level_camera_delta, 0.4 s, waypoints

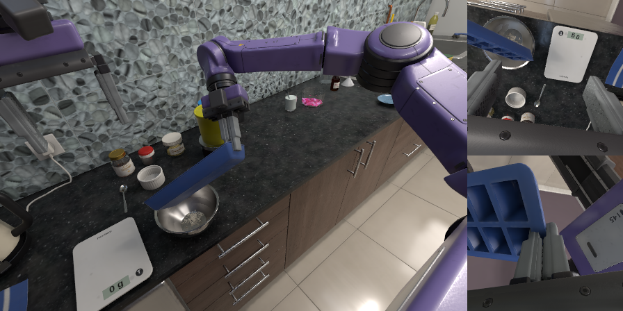R -30 268 381, 10 71 -70, 94 -30 -17, 6. L -228 129 264, 0 100 0, -82 0 -57, 94. Camera 542, -7 61 79, 99 11 0

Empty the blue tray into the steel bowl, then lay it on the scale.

R473515500530483521499 L500500500
